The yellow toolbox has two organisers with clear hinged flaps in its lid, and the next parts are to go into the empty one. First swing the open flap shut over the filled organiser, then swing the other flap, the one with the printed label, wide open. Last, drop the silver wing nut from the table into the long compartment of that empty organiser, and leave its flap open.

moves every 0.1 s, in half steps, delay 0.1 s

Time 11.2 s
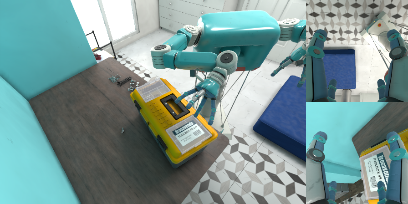C550 R527617335439549437535587534126t500427623i572500623m500573623r428500623e501607407 L645626386500600500400500503126t500573623i573500623m500427623r427500623e712598399

R500518503e500536494 L500518503e496538493
R500506503e500522497 L500508503e497526494
hold
hold
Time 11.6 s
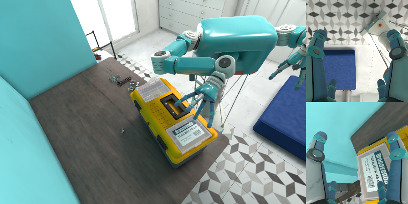C550 R527620335439548437535587534126t500427623i572500623m500573623r428500623e501612407 L645629386499600499400500503126t500573623i573500623m500427623r427500623e711603398

hold
hold
Ri502500499
Ri512500494
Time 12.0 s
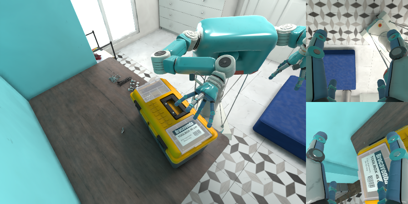C550 R527620335439548437535587534126t500427623i573500623m500573623r428500623e501612407 L645629386500600500400500503126t500573623i573500623m500427623r427500623e711603398

Ri513500493
Ri513500493
Ri511500493
Ri510500493
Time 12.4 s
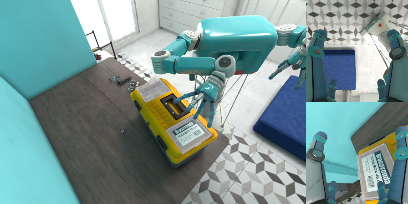C550 R527620335439549437535587534126t500427623i587500616m500573623r428500623e501612407 L645629386500600500400500503126t500573623i573500623m500427623r427500623e711603398

Ri508500494
Ri506500495
Ri504500496
Ri504500496
hold
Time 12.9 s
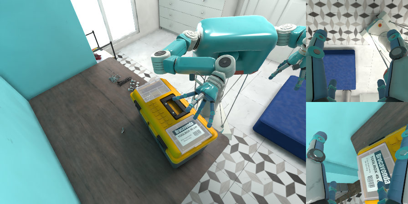C550 R527620335439549437535587534126t500427623i595500609m500573623r428500623e501612406 L645629386500600500400500503126t500573623i573500623m500427623r427500623e711603398

hold
R510498490497500503500i504500496e508490497
R519498474495498506500i504500496e518482492
R531500455492496509500i504500496e538474483
R540502439488496510500e554470477
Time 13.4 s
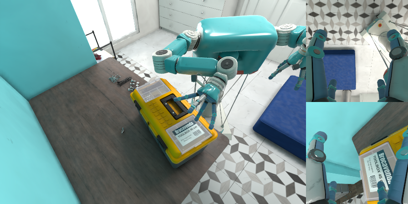C550 R529620331438545436532589532126t500427623i598500607m500573623r428500623e506609405 L645629386500600500400500503126t500573623i573500623m500427623r427500623e711603398

R548502425486496512500e568472474
R553502420485496513500e583470473
R555512420483494515500e590488472
R554524422483494515500e592512472
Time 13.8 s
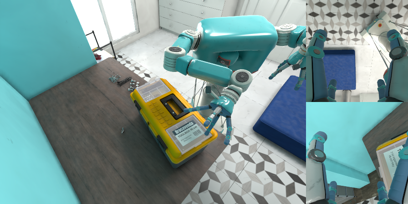C550 R540621315436533430523594524126t500427623i600500605m500573623r428500623e523604399 L645629386500600500400500503126t500573623i573500623m500427623r427500623e711603398

R550546429485494513500e591524476
R543564439486494512500e590532480
R535576454489496512500e583542487
R529582464490496510500e576552492
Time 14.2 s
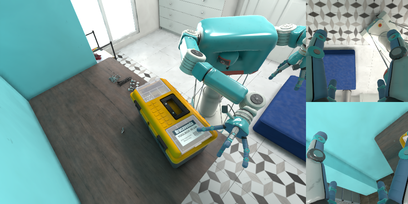C550 R551635298436518425512598514126t500427623i600500605m500573623r428500623e542610395 L645629386500600500400500503126t500573623i573500623m500427623r427500623e711603398

R521580478e554556495
R510568493496498502500e531544499
R497550509e510518498
R492526514
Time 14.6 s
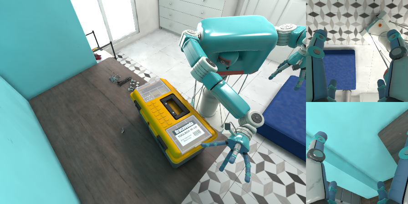C550 R553649295436514424509599511126t500427623i600500605m500573623r428500623e550619394 L645629386500600500400500503126t500573623i573500623m500427623r427500623e711603398

R493510513
hold
hold
hold
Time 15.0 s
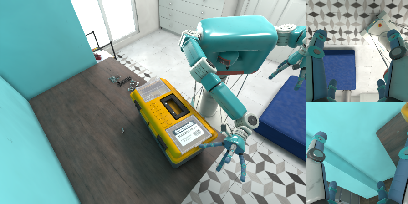C550 R552652297437514424509599511126t500427623i600500605m500573623r428500623e548618394 L645629386500600500400500503126t500573623i573500623m500427623r427500623e711603398

R499496504
R496496507
R495496509
R496496510
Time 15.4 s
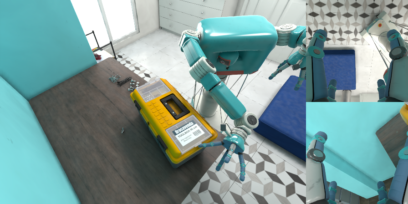C550 R552652298437514424509599511126t500427623i599500606m500573623r428500623e547617394 L645629386500600500400500503126t500573623i573500623m500427623r427500623e711603398

R499496501
hold
hold
hold
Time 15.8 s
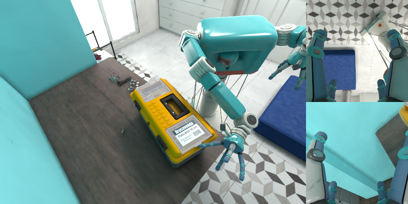C550 R552652298437514424509599511126t500427623i599500606m500573623r428500623e547617394 L645629386500600500400500503126t500573623i573500623m500427623r427500623e711603398

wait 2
R501490501
R500482503
R500474503
R500466503
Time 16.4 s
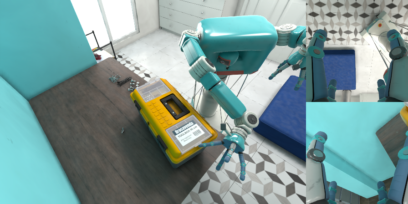C550 R552651298437515424510599511126t500427623i598500607m500573623r428500623e547616394 L645629386500600500400500503126t500573623i573500623m500427623r427500623e711603398

R499452504
R496446510
R489436517506502500500
R481420529507504496500
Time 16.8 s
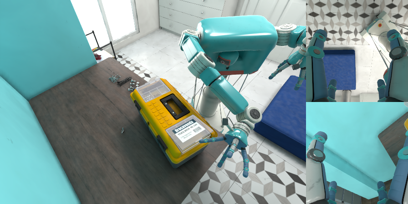C550 R551639299436515424510599511126t500427623i598500606m500573623r428500623e544608395 L645629386500600500400500503126t500573623i573500623m500427623r427500623e711603398

R470414546507504496500
R461422562507504496500
R454438575507504493500
R450454582508504491500
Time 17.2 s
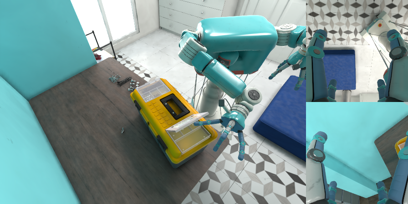C550 R543623312436521427514598516126t500427623i600500605m500573623r428500623e530592401 L645629386500600500400500503126t500573623i573500623m500427623r427500623e711603398

R449474587508504494500e425450545
R452492584508504494500e432462543
R460506569505504494500
R469510551504502496500
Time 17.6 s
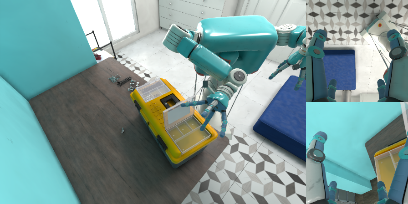C550 R533621329435528429519596520126t500427623i600500605m500573623r428500623e515584410 L645629386500600500400500503126t500573623i573500623m500427623r427500623e711603398

R484508529
hold
hold
hold
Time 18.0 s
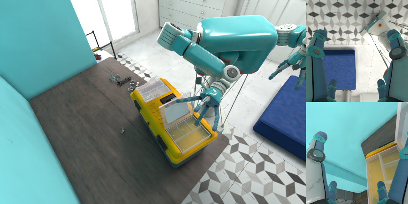C550 R531622332435529430520596521126t500427623i600500605m500573623r428500623e512584411 L645629386500600500400500503126t500573623i573500623m500427623r427500623e711603398

Rt500501500m500501498r500500499
Rt500503500i492500508m500493502r509500503
Ri489500510m500486504r514500504
Ri488500510m500486504r514500504
Ri488500509m500486503r514500503
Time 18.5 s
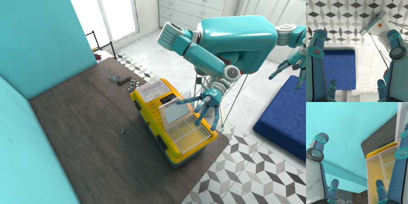C550 R531622332435529430520596521119t500430623i591500613m500563626r439500626e512584411 L645629386500600500400500503126t500573623i573500623m500427623r427500623e711603398

Ri487500508m500486502r515500502
Ri487500507m500485501r515500501
Ri487500507m500486501r515500501
Ri486500506m500486500r514500500
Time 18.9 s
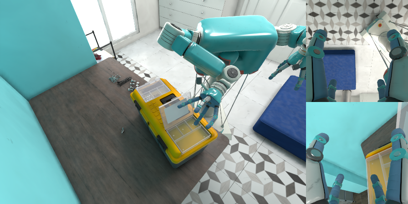C550 R531622332435529430520596521101t500431623i575500623m500545628r457500629e512584411 L645629386500600500400500503126t500573623i573500623m500427623r427500623e711603398

Ri486500505m500486499r514500499
Ri486500505m500486499r514500499
Ri485500504m500486498r513500498
R499494501i485500503m500486497r510500498
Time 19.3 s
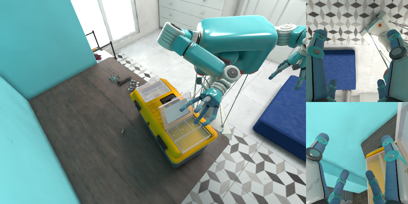C550 R531622332435529430520596521087t500430623i560500628m500531627r471500628e512584411 L645629386500600500400500503126t500573623i573500623m500427623r427500623e711603398

R497480500501498499500t500499500i485500503m500486497r506500498
R496460499503496500500t500498500i485500502m500487496r504500498
R496434496504492498500t500498500i486500501m500487495r503500498
R493414493507490498500t500498500i490500500m500487495r503500498
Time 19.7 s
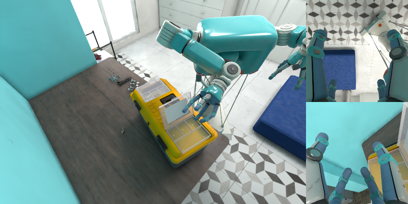C550 R531615331438531428519595524073t500429623i543500631m500515623r478500625e510581414 L645629386500600500400500503126t500573623i573500623m500427623r427500623e711603398

R481400496510486498500m500488493e479466540
R466400504510482498500i496500499m500488493e463468551
R440426523513476498500i496500499m500489492r501500499e433484566
R416460540514474497500i496500499m500489492e411504581
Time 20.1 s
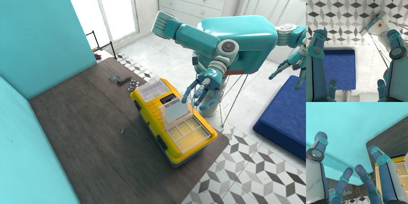C550 R524596332448537423517593534060t500427623i536500630m500501615r480500624e502575425 L645629386499600500400499503126t500573623i573500623m500427623r427500623e711603398

R403490551515474495500i496500499m500490492e402522589
R403506554517476497500i496500499m500490491e410534591
R404512555516476498500i496500498m500491490e420540592
R404516555514476497500i496500498m500491490
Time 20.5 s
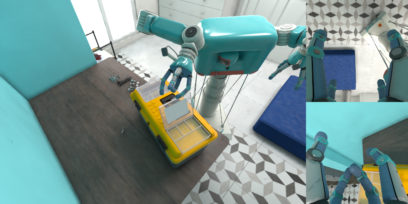C550 R504597343464547420511588547049t500427623i531500629m500490605r480500623e482582444 L645629386500600500400500503126t500573623i573500623m500427623r427500623e711603398

R404516555514476497500i496500498m500493490
R404520555516476498500i495500498m500495492
R406526554516476498500i495500498m500497493
R407536553514476497500i495500497m500498494
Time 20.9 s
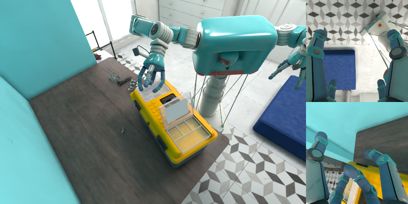C550 R481603356481557420503582558042t500427623i525500626m500482594r480500623e472592462 L645629386500600500400500503126t500573623i573500623m500427623r427500623e711603398

R411544548514476497500i496500498m500499495
R417552545513476498500i496500497m500499495
R421560544513476498500m500500495
R424568541513478498500i498500499m500500496
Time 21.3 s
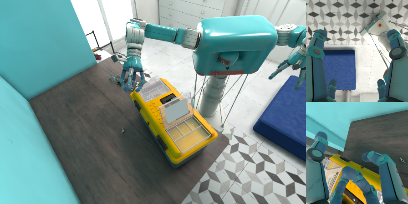C550 R466613364494564423495577564041t500427623i520500623m500482589r480500623e468601474 L645629386500600500400500503126t500573623i573500623m500427623r427500623e711603398

R429574535513480498500m500500496
R435580532514480500500m500500496
R437584532511480500500m500501496
R440586532510480498500m500501496e496512496
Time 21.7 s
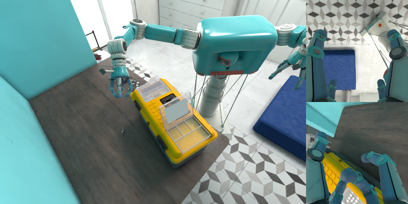C550 R452631371506570429486571569041t500427623i520500623m500482584r480500623e468603477 L645629386500600500400500503126t500573623i573500623m500427623r427500623e711603398

R443586529511482500500m500501496
R447584524511482500500m500501497
R453588521510484498500m500500498
R461590518508484500500
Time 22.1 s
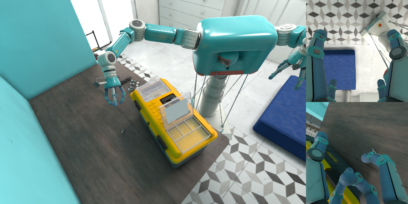C550 R439653376517576437477565572042t500427623i520500623m500483580r480500623e468603472 L645629386500600500400500503126t500573623i573500623m500427623r427500623e711603398

R472590512507486501500
R482590505506488500500e500512448
R494588500504492498500
R501592499504494498500
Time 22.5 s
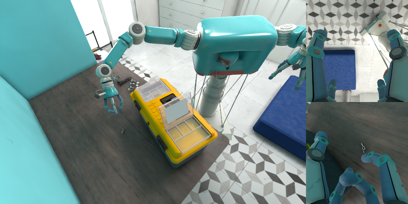C550 R436673377522578442472562573042t500427623i520500623m500483579r480500623e468605462 L645629386500600500400500503126t500573623i573500623m500427623r427500623e711603398

R503572497503494500500
R503544497
R503522500
hold
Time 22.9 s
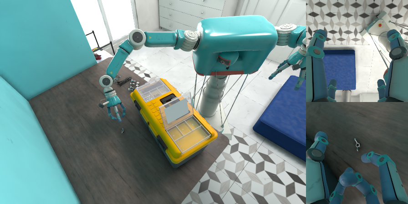C550 R437681376523579443470562573042t500427623i520500623m500483579r480500623e468609456 L645629386500600500400500503126t500573623i573500623m500427623r427500623e711603398

hold
hold
hold
R502506489500504500500
R506518473500506500500
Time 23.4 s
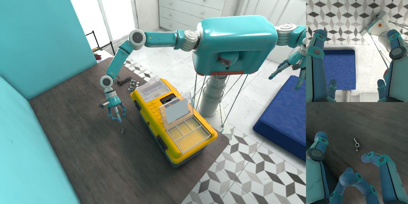C550 R437682376522579443471562573042t500427623i520500623m500483579r480500623e468609455 L645629386500600500400500503126t500573623i573500623m500427623r427500623e711603398

R513534457500510500500
R514542453500512500500
R512542464
R506534479
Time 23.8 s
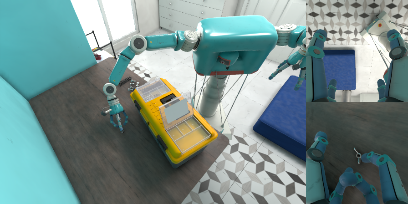C550 R439690367519579442477561575042t500427623i520500623m500483579r480500623e469614447 L645629386500600500400500503126t500573623i573500623m500427623r427500623e711603398

R503520491
hold
hold
hold
hold
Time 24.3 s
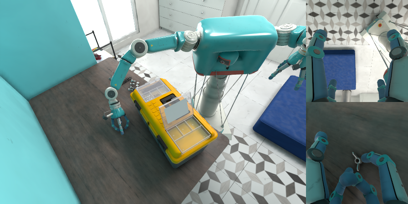C550 R440693365519579441476561575042t500427623i520500623m500483579r480500623e470616445 L645629386500600500400500503126t500573623i573500623m500427623r427500623e711603398

R501502501
R501504501
R501506501
R499506501
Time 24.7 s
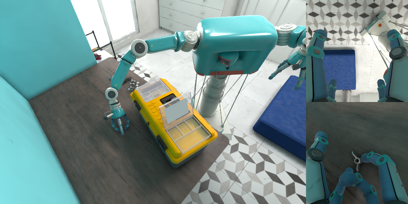C550 R440695365519579441476561575042t500427623i520500623m500483579r480500623e470617445 L645629386500600500400500503126t500573623i573500623m500427623r427500623e711603398

R500506503500502500500
R500504503
R501504501
R500506500
